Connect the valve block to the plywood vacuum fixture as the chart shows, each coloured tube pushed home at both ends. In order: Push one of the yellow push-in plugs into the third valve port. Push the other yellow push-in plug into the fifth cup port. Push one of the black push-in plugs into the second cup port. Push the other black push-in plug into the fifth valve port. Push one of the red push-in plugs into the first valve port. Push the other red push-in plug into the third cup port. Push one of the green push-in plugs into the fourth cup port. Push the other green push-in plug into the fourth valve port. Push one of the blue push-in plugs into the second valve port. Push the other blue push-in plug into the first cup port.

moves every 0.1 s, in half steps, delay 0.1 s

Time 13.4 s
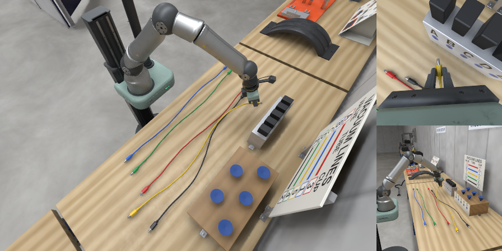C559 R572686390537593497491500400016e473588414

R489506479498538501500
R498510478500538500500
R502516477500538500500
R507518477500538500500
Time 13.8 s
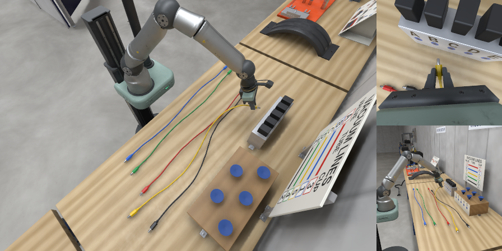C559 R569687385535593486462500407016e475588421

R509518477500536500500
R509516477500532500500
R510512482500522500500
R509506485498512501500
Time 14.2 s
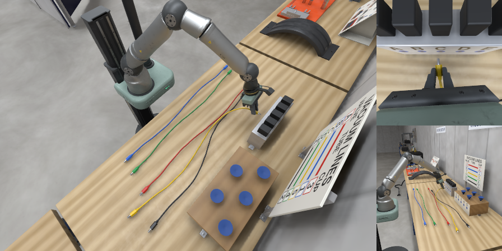C559 R571691379529593477437500422016e483593426

R506504491500506500500
hold
hold
R500500500
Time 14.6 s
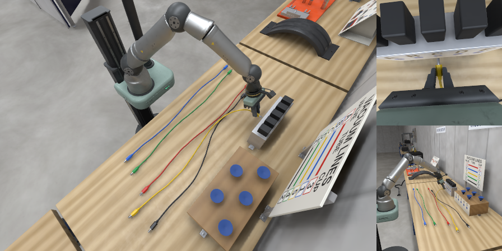C559 R573692378528593475434500425016e484595426

hold
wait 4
R502500496501502502500
R506500494
R507500493
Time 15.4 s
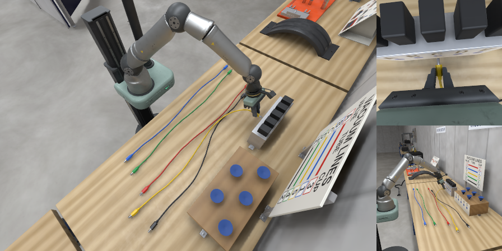C559 R573692377527593476433500425016e484595425

R508500495
R507500493
R507500493
R509500492
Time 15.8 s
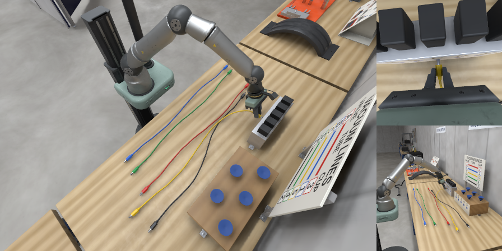C559 R574692376527593476433500425016e485596424

R511500491
R512500490
R511500491
R512500490
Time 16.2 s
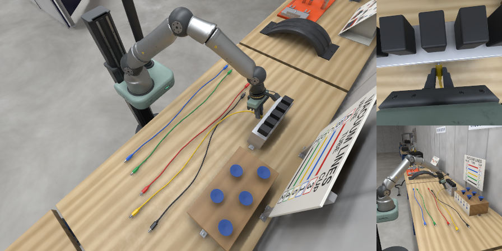C559 R576692375527593476433500425016e486598423

R513500487
R513500487
hold
hold
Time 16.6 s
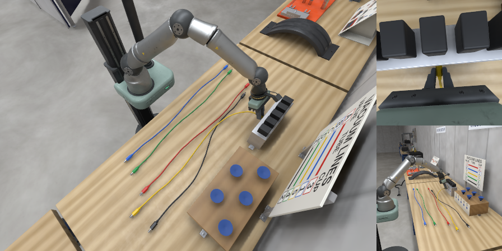C559 R577692374526594476433500425016e487599422

R503500498
R498500501
R497500502
hold
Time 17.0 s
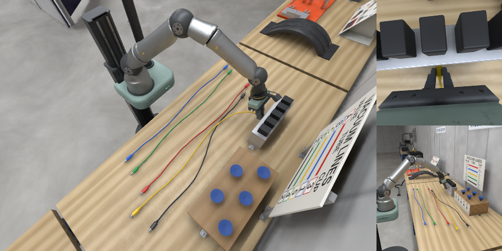C559 R577692374527593476433500425015e487599423

hold
R500500500500500500500
hold
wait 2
R500500500500500500518
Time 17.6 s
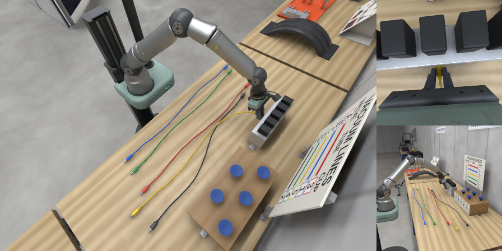C559 R577692374528593476434500425015e487598423

hold
hold
hold
R498498501
R495492503
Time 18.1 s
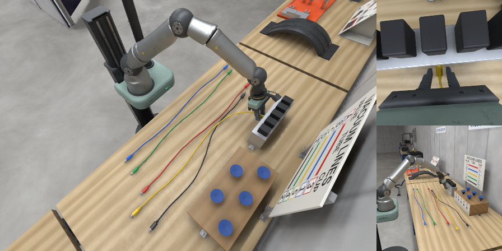C559 R577692374528593476434500425033e486598423

R484480505500504500500
R466464510501510502500
R444454509501514502500
R426458499500520500500
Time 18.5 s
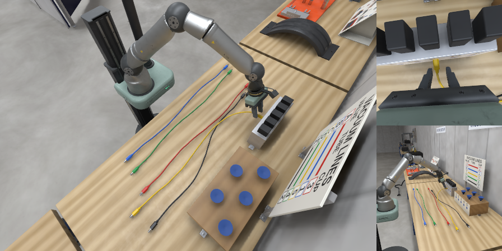C559 R569684376526593474429500430033e481591427

R413470479498526501500
R411486457500528500500
R411496438500528500500
R410502429501528502500
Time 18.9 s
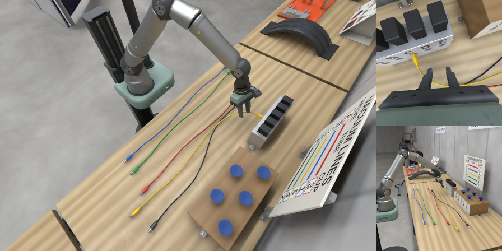C559 R550680367520593469416500446033e471583428

R412502428501528502500
R412502428500528500500
R412502428498528501500
R413502430498528501500
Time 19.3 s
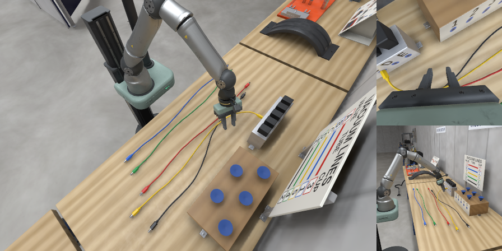C559 R533681353514593466407500463033e467580425

R413502430500528500500
R412500428500528500500
R412502428501530502500
R413502430501530502500
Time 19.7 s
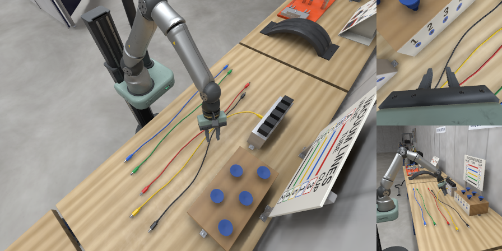C559 R511681335505593464401500487033e463579419

R413502430500528500500
R411502431498528501500
R413502430498528501500
R413502430500528500500
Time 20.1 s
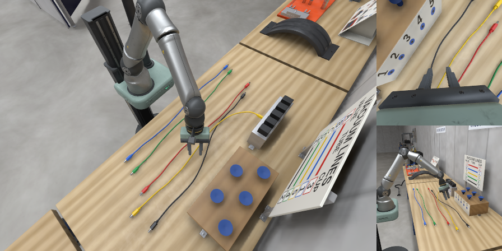C559 R494682321497593463400500506033e462580414

R411502431500528500500
R413500430500528500500
R413502430498528501500
R411502431498528501500
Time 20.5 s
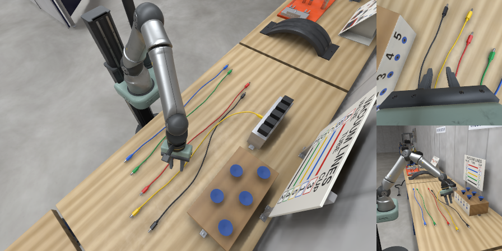C559 R474682305490593465404500528033e460583404

R411502431500528500500
R411502431500528500500
R414502431498528501500
R414502431498528501500
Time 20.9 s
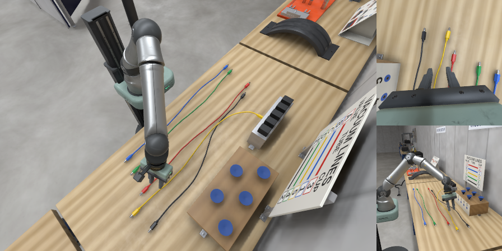C559 R454682290482593468412499548033e458589392

R419508433500526500500
R432516437499524498500
R447526446500520500500
R462532455498516501500
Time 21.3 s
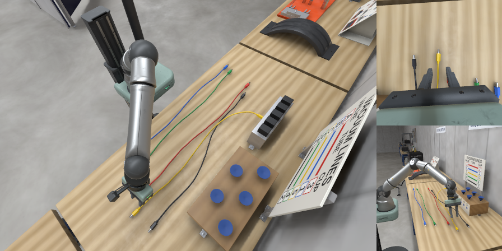C559 R437686274476593473424499565033e454601375

R476532466498512501500
R487520480
R496510490500502500500
hold
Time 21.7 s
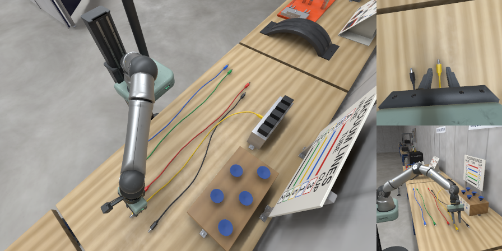C559 R433691269474593474428499570033e453607370

hold
hold
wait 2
R500516500499502498500
R500532500
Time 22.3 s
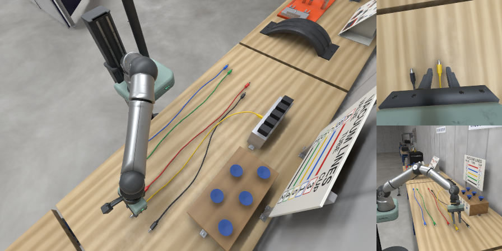C559 R433691269474593474429500570033e453608370

R501548497500502500500
R501552497
R500542500
R500524500
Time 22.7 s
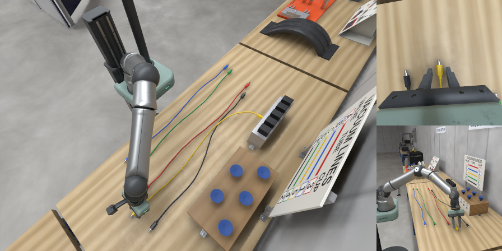C559 R433702268474593474429500571033e455613367

R500510500
hold
hold
R500500500500500500466
hold
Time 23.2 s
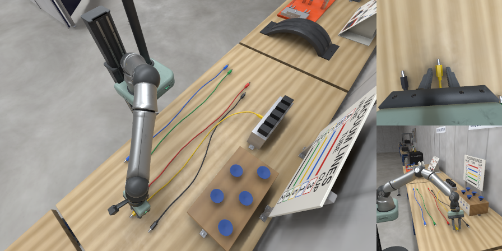C559 R433703268474593474429500571033e455613367

hold
hold
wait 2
R503484501500498500500
R507468503500494500500
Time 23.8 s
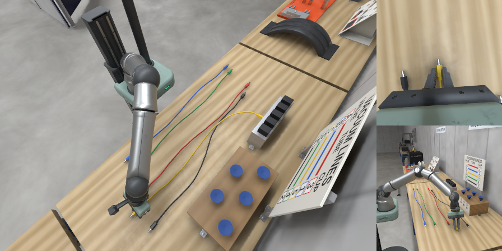C559 R433703268474593474429500571015e455613367

R513456506500484500500
R520454506500474500500
R525454506500466500500
R529460508500464500500
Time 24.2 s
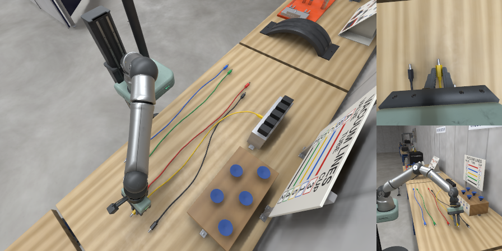C559 R436695269477593471421500562015e453607370

R530464510500462500500
R534470512500462500500
R539480513500462500500
R545490514500462500500
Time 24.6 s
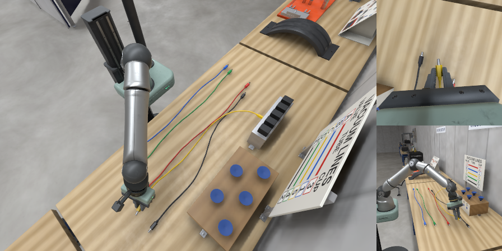C559 R443687271486593465407500537015e449598376

R547498518502462499500
R548498519502462499500
R549500521500462500500
R549500518500462500500
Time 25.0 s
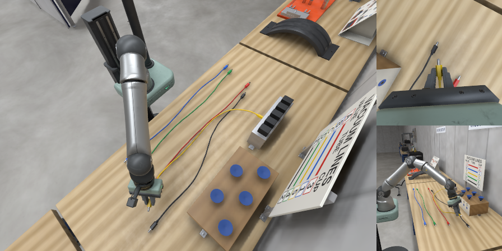C559 R455685276498593463400500504016e445592379

R548500519502464499500
R549500518502462499500
R549500521500462500500
R549502521500462500500
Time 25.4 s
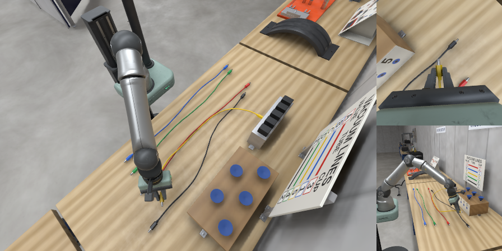C559 R466686280509593464403500475016e442590380

R549500521499462498500
R549500518499462498500
R548506512502462499500
R546514506502462499500e500516481
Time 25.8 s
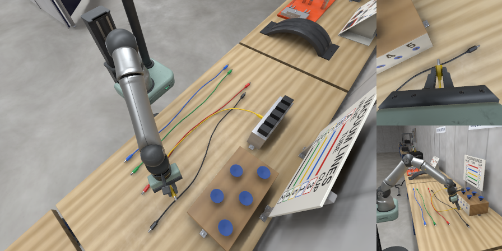C559 R475686284518593467413500451016e440589380

R546522497500466500500e503524475
R544524491500468500500e500532469
R532520487500478500500e500528474
R521512489500488500500e503520482
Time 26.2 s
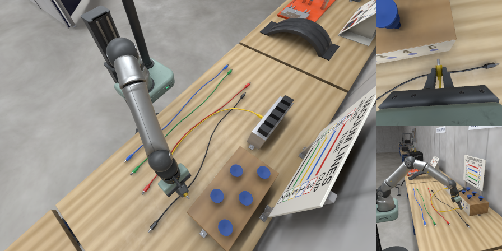C559 R486691284527593475431500428016e440596373

R512506493500494500500
R505502497
hold
hold
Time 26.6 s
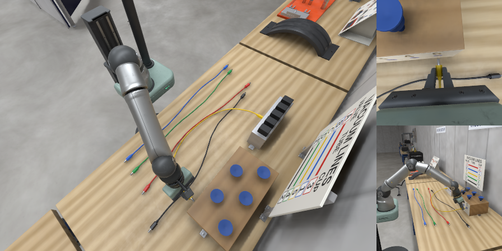C559 R488692282528593476434500425016e440598371

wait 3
R501500497
R506500494500498500500
R509500492
R509500492
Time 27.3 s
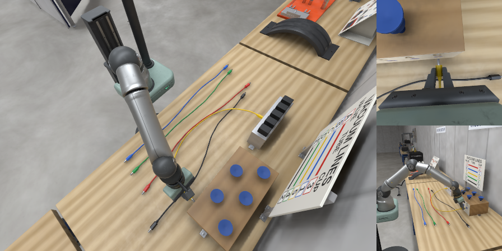C559 R489692281528593476434500425016e440598371

R507500493
R507500493
R507500493
R509500492
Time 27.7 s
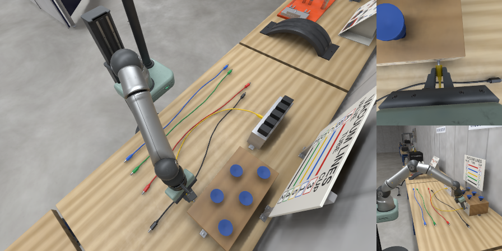C559 R491692280528593476434500425016e442600370

R511500491
R512500490
R512500490
R513500487
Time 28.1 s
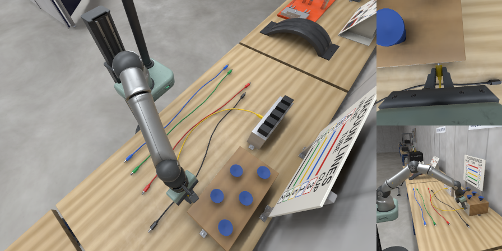C559 R492691279527593477434500425016e443602369

R515500486496500498500
hold
hold
R503500498
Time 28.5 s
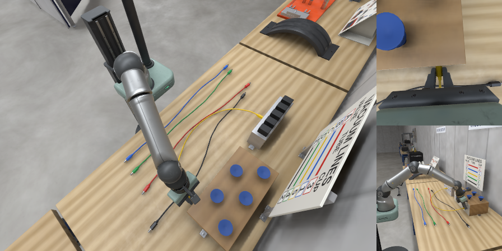C559 R493692278527593476435500424015e443603368

R498500501
hold
R498500504
hold
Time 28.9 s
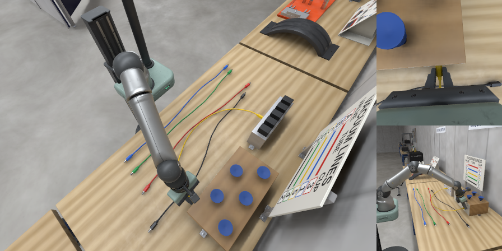C559 R493692278528593475434500425015e443602369

hold
R500500500500500500500
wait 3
R500500500500500500518
hold
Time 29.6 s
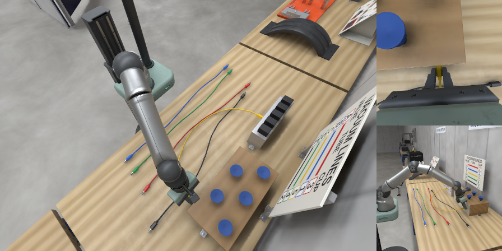C559 R493692278528593475434500425015e443602369

hold
hold
R498496501
R495490503
R490482506503504501500
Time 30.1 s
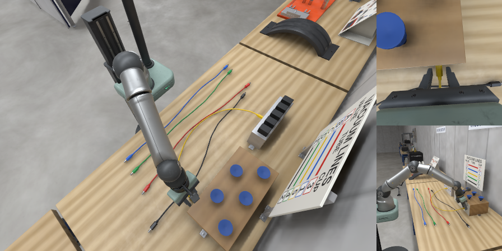C559 R493691278528593475434500425033e443602369

R481472507503510501500
R474468504500518500500
R466474503500528500500
R464482499500536500500
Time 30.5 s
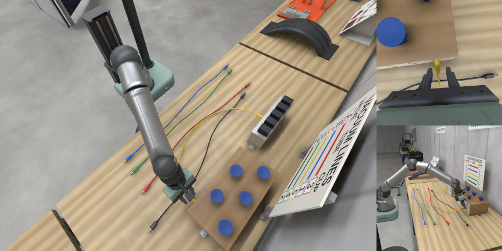C559 R489686279526593473429500430033e442597372

R465486496500538500500
R464490492500538500500
R467496481498538501500
R469500477500538500500
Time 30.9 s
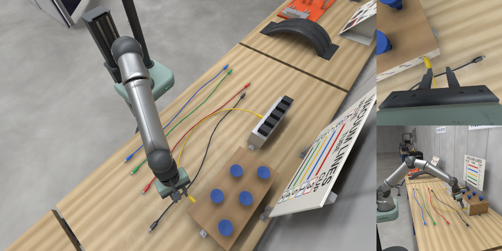C559 R481683278518593467412500453033e444594377

R471504473500538500500
R469502470500538500500
R472504470501538502500
R470504472500538500500
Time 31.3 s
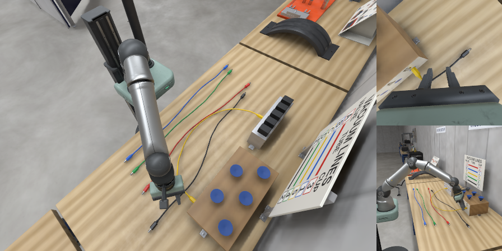C559 R474683273508593463402501481033e448597376

R471506473498538501500
R470504472498538501500
R470504472500536500500
R470506472500538500500
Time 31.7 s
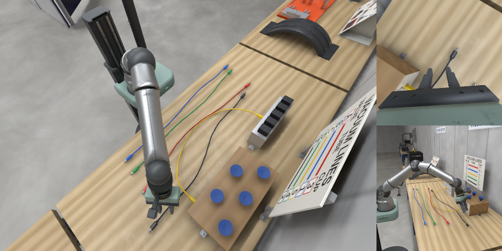C559 R468684266496593463401500510033e453603373

R470508474500538500500
R469512477500538500500
R466518479498538501500
R468524483498536501500
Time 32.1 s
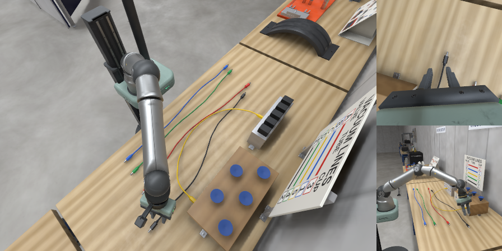C559 R460686260484593466409500542033e456614367

R472522485500532500500
R475516487500526500500
R486512492500516500500
R493506497500508500500
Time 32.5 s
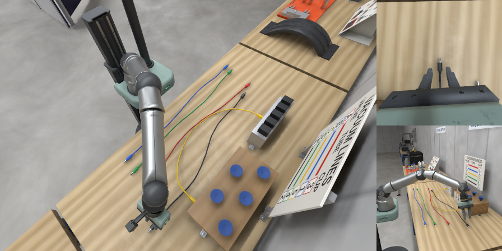C559 R454690257477593470420500560033e455620363

hold
hold
R500500500
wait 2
R500516500
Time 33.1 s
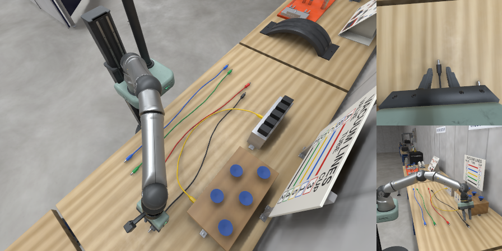C559 R453691257476593471423500563033e455622362

R501534497
R502548496
R501550497
R500540500
